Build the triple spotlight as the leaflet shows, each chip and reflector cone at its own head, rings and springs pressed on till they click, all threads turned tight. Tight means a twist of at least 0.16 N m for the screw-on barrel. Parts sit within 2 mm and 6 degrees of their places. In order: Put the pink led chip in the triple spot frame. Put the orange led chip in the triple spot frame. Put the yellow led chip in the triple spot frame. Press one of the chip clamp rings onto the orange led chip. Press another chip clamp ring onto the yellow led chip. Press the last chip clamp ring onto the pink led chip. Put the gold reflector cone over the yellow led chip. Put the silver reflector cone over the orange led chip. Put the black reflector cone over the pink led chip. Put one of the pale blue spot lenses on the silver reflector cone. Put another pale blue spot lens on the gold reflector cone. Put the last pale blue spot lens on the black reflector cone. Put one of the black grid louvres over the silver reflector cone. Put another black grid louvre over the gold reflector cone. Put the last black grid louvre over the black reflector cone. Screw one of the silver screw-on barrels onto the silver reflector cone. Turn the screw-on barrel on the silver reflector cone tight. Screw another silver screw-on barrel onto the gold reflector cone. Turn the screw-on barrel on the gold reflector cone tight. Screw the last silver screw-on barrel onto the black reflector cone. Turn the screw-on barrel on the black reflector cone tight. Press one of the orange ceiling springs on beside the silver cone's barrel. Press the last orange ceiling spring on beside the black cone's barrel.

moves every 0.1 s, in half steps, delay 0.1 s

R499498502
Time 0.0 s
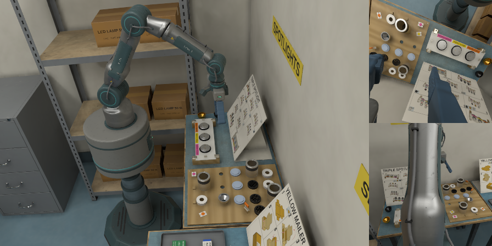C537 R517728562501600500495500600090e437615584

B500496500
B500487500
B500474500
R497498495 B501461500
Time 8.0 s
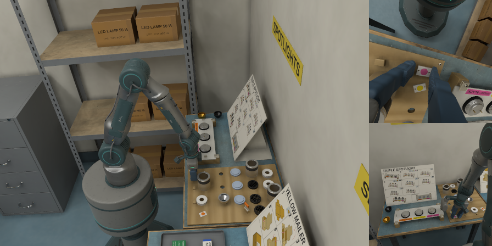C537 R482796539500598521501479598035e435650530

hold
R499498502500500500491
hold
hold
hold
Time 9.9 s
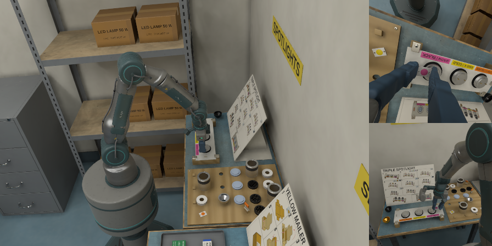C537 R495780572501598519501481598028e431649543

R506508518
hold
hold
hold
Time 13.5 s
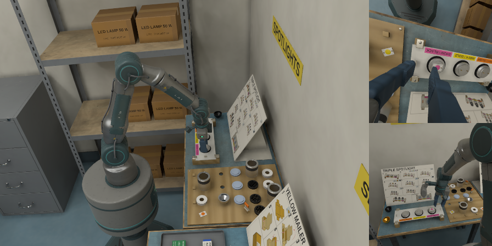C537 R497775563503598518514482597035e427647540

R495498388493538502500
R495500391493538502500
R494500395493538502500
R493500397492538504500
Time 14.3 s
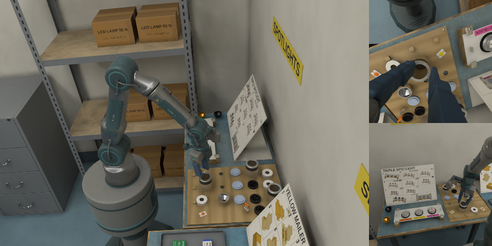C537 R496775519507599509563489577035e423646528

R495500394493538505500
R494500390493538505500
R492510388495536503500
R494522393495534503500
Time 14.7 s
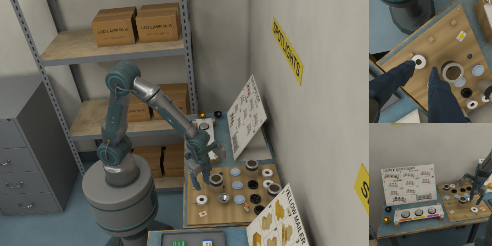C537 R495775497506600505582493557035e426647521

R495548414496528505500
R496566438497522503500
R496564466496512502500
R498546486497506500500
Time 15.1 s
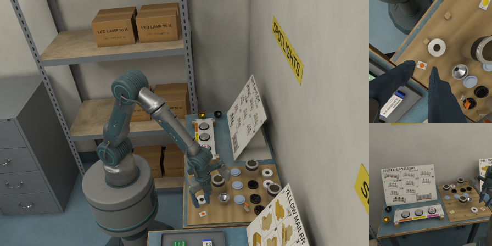C537 R494784479503600503592496539035e434652510

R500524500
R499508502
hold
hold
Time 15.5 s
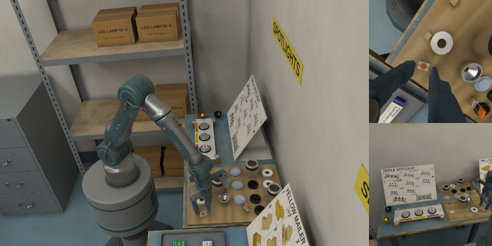C537 R494791477503600502593496537035e438655508

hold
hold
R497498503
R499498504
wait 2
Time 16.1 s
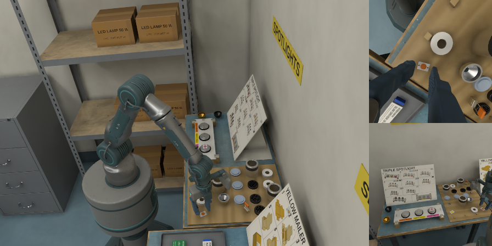C537 R494791477503600502593496537035e438655508

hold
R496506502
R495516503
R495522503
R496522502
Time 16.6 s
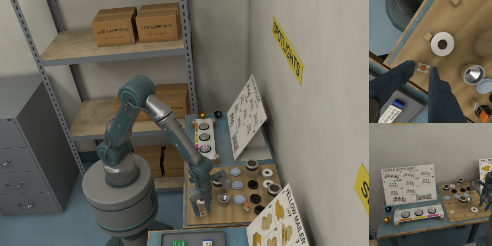C537 R494793477503600502593496537035e439656507

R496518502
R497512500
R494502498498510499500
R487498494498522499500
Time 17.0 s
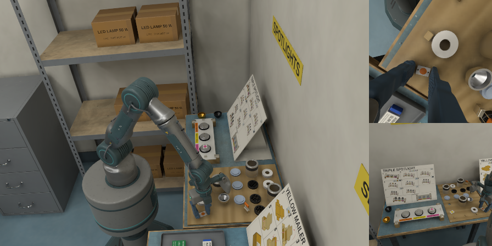C537 R493797477503600502593496536035e441657506

R478498492500534500500
R472498490500538500500
R467498494500526500500
R463498496
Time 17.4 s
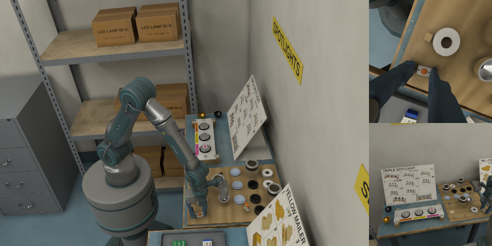C537 R489797475504600501599496514035e439656505

R461498497499502502500
R464498497
R472500500
R480500499
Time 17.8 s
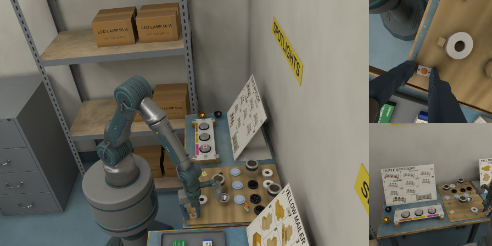C537 R482797474504600500599496512035e435655505

R487500500
hold
hold
hold
R496500502502500491497
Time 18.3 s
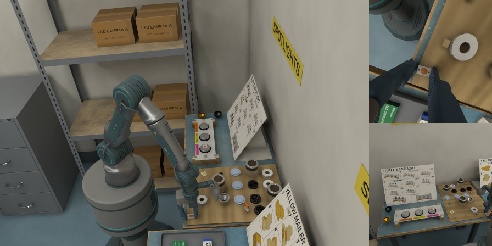C537 R480797474503600500599497512035e434654505

R493500502502500481500
R493500502503500477500
R493500502503500477500
R496500502503500480500
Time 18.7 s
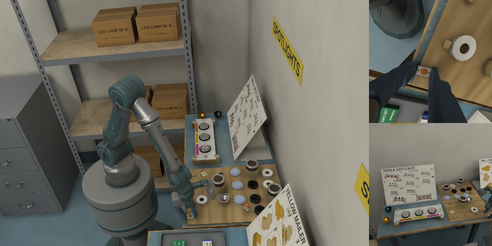C537 R479797474516599502598484512032e431653504

R494500501503500484500
R496500499500500490500
hold
R497500500500502500493
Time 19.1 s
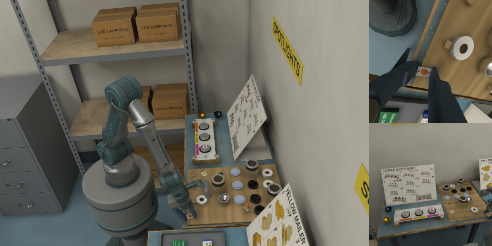C537 R479797474526596503596473512032e428652503

hold
hold
R499500502
hold
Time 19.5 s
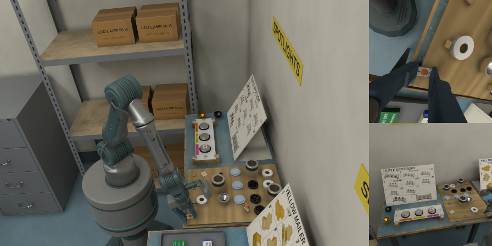C537 R479797474526596503596474511028e428652503

hold
R499478502500498500500
R499452504500496500500
R502422514500492500500
R502410530500486500500
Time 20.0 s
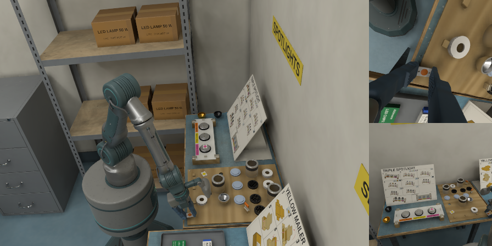C537 R479793474526596503596474512028e424650506

R505414555500482500500
R509432579500478500500
R512460600502476501500
R515482609502474501500
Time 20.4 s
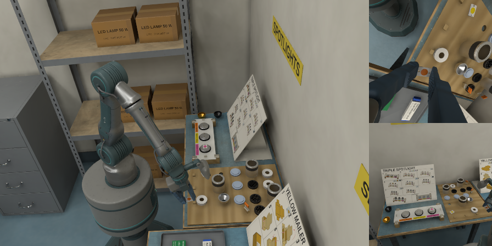C537 R480776484526597506594474524028e413644519

R515494612502470501500
R514498614501468498500
R513498615501468498500
R513498615503468500500
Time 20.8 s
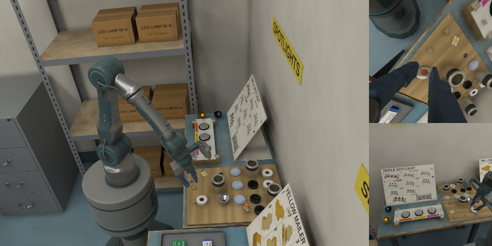C537 R483774507523597510587475542028e409642527

R513498615503466500500
R514498614504464498500
R514498614503464500500
R514498614503464500500
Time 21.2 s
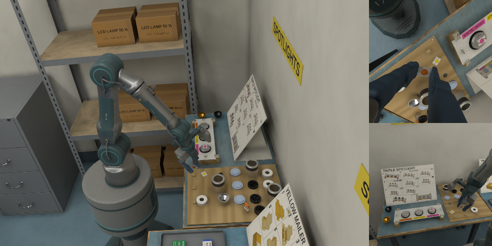C537 R486774530520597515575475562028e410642531

R513498615503464500500
R511498614503464500500
R514498614504464501500
R514500614504464501500
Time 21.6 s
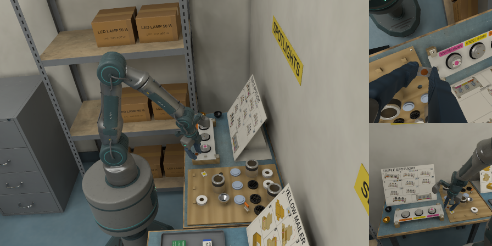C537 R489774554515597519557476578028e414643536

R514500614503466500500
R512498612504466498500
R512498612504468498500
R512498612503470500500
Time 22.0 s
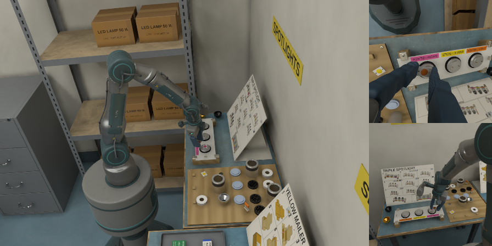C537 R492774577510597523536475590028e421645542

R512500612502470501500
R515500612504472501500
R515500612504474501500
R514502611503478500500
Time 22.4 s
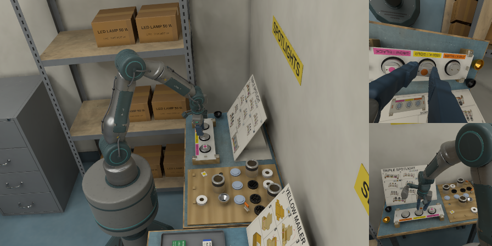C537 R495774600505597524517475595028e429649552

R511512604503480500500
R509522592503484500500
R507530562503490500500
R503530531
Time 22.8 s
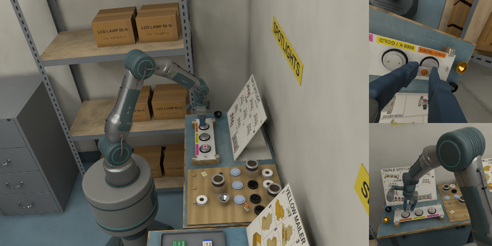C537 R498777621501597525503475597028e436655563

R501520511
hold
hold
hold
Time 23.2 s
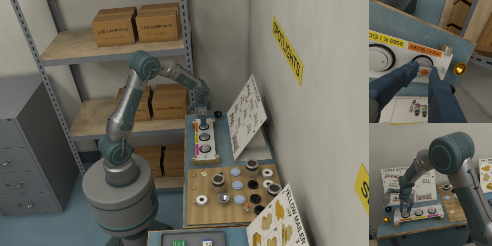C537 R499781626500597526501474597028e439658567

hold
hold
R498498496
R498498493
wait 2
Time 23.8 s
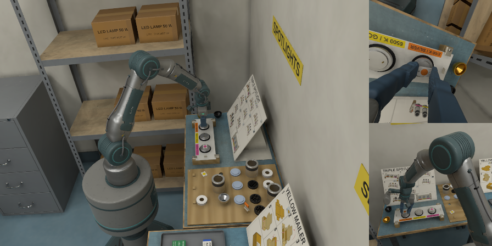C537 R499782625500597526502474597028e439658566

hold
R498500499
R498504499
R498506499500502500500
R498504499
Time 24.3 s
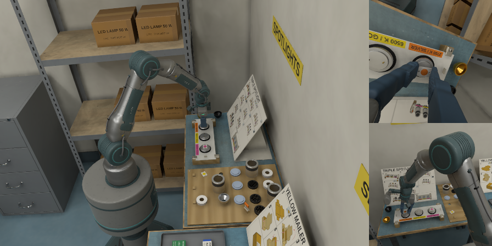C537 R499782625501597526502474597028e439658566

hold
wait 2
R497498497
R497500497
R498502499
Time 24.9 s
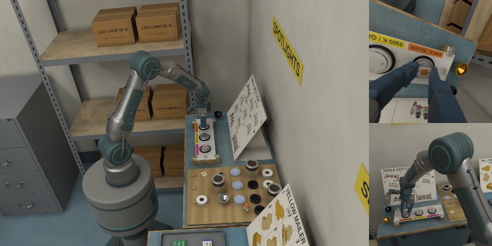C537 R499783625501597526502474597028e440658567

R498502499
R498502499
R498502499500500500504
hold
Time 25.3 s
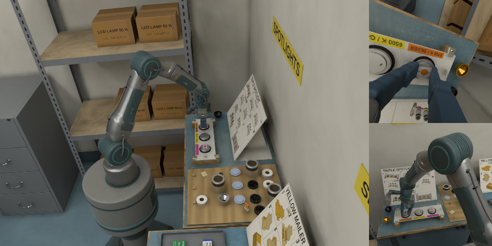C537 R498784625501597526502474597028e440659567

hold
hold
hold
hold
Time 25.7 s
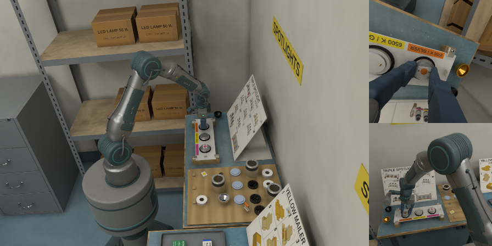C537 R499785625500597526502474597032e440659567

R498480499
R498464496
R496458476500498500500
R493466448498496499504
R491476416496492499500
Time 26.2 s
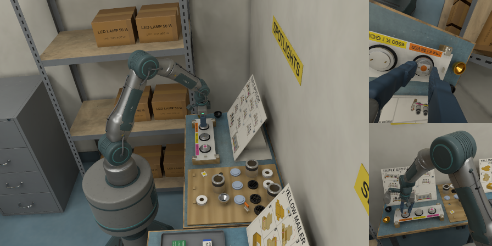C537 R498779624501597525502475597032e438657565

R490486394494488501500
R490494384492486501500
R490498382490484500500
R488498380490482500500
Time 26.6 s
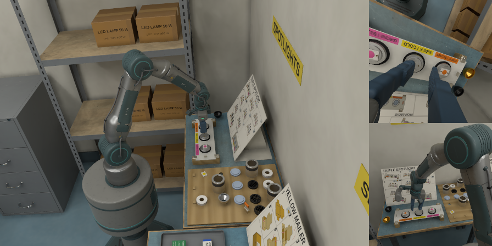C537 R497776604499597522495478597036e434652555

R488498380488480498500
R488498380488480498500
R490500382488480498500
R490500382488482498500
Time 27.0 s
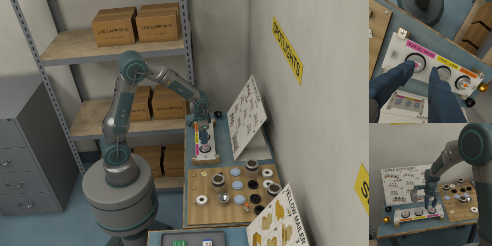C537 R495776580498599516481484597036e430649546

R490500382487482497500
R489506383487482497500
R490516387488484498500
R492540404491488498500
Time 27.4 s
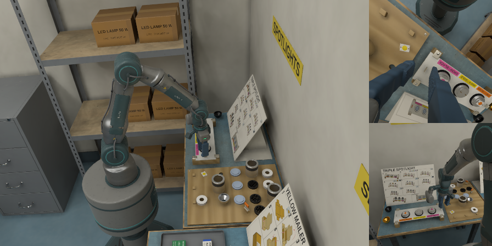C537 R493777555498600508468491594036e427647539

R495560427494490498500
R495560458494494498500
R497546482
R495524496
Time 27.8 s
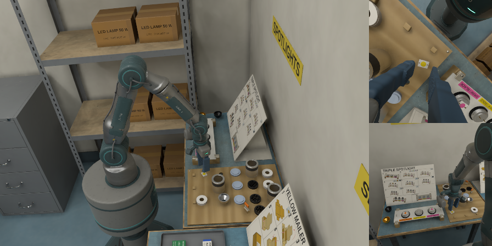C537 R492787540499600505462495592036e433649535

hold
hold
R500498500500500500500
hold
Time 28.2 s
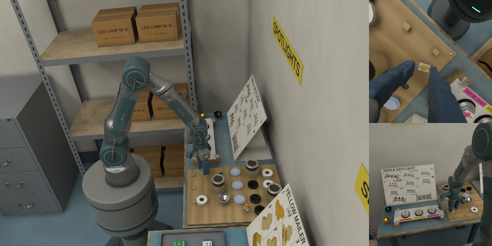C537 R492791539499600503461497592036e436650535

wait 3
R497498500
hold
R499498502
R499498502
hold
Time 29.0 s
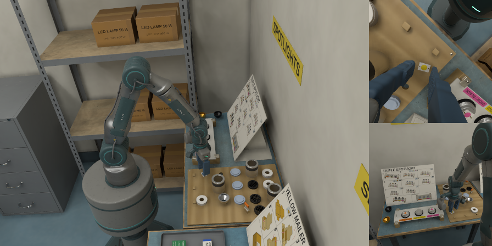C537 R492791539499600503461496592036e436650535

hold
R496508502500500500471
R494518501
R494524501
R496522499
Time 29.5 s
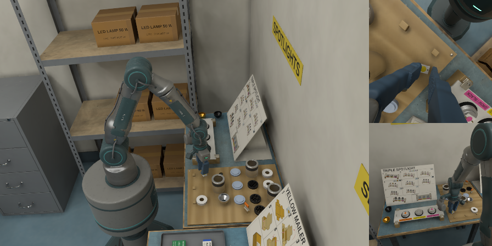C537 R492794540499600503461496592010e438651535

R497518500
R498512499
R501504493
R504500485
